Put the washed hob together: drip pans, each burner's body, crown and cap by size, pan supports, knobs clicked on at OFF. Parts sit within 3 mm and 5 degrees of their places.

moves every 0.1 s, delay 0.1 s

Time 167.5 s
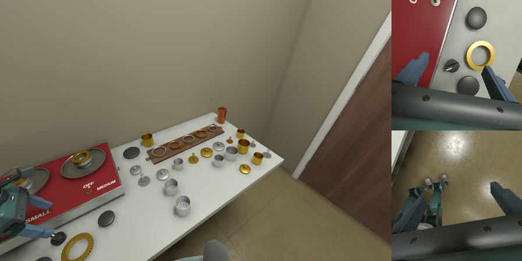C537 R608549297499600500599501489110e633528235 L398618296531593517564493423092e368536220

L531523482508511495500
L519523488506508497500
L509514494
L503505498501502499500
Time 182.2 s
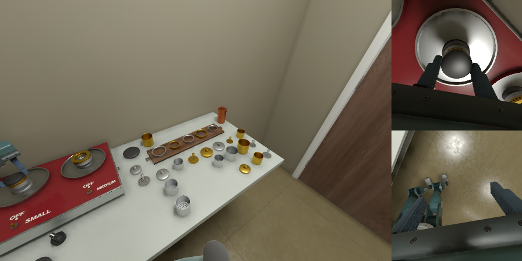C537 R608549297499600500599501489110e633528235 L342615329501600500552500586050e369549260

hold
hold
hold
hold
L500490500
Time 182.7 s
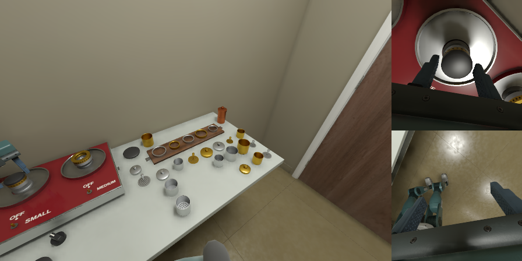C537 R608549297499600500599501489110e633528235 L342615329501600500552500586059e369549260

L502482499500501500519
L509483490
L517491480500502500500
L527501467500503500500
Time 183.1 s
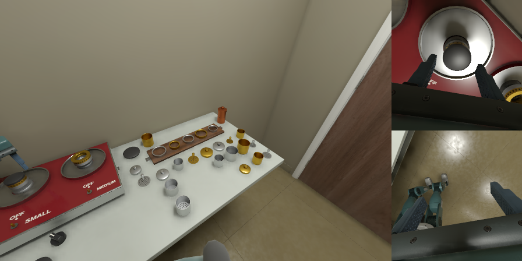C537 R608549297499600500599501489110e633528234 L344610327500600500552500585072e368547257

L536508458500504500500e493478455
L541513454500505500500e496480455
L542516454500505499500e500481460
L542518454500505499500
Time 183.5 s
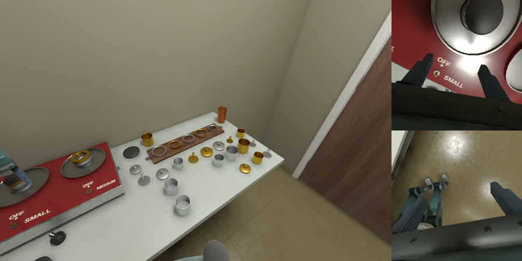C537 R608549297499600500599501489110e633528235 L358612311499600500557501582078e365538240

L541520453499505499500
L541519454500505499500
L540521454500505500500
L539523456500504500500e505490486
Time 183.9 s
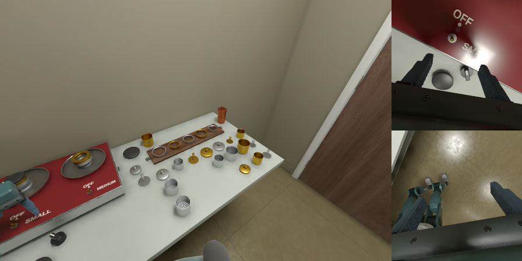C537 R608549297499600500599501489110e633528234 L377621289499600500564500577078e368528224

L536524460499504499500e503496493
L526523471499504499500
L516520482
L508512491500501500500
